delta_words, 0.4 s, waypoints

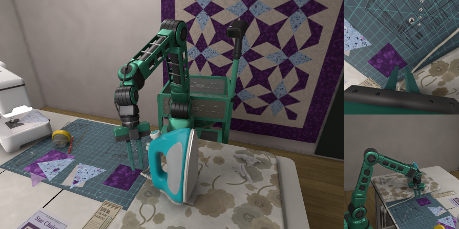R -139 539 633, 9 97 -24, 92 0 38, 22. Camera 575, 0 45 89, 100 1 0

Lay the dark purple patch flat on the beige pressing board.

R left 1 down 19 ccw 3
